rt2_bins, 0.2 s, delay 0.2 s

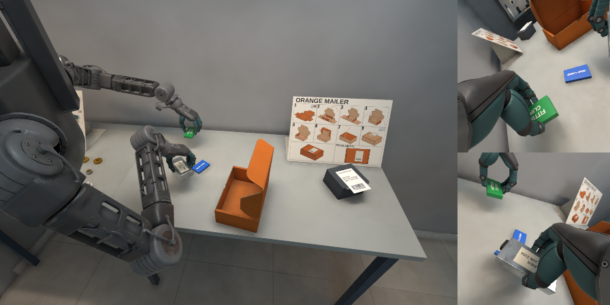R 350 42 958, -1 0 -100, 98 21 -1, 51, tips 14 14 125, 21 80 125, 4 79 125, -13 78 121. L 466 264 950, 1 0 -100, -78 63 0, 38, tips 14 -15 124, 21 -68 126, 4 -68 125, -13 -68 122. Base. Camera 256 -651 1607, 31 69 -66, 90 -43 -2

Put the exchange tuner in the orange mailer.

0 144 109 130 129 128 102 161 128 128 128 128 128 128 128 128 128 128 128 128 128 128 128 128 128 128 193 128 128 128 128 128 128 128 129 128 128 128 128 128 128 128
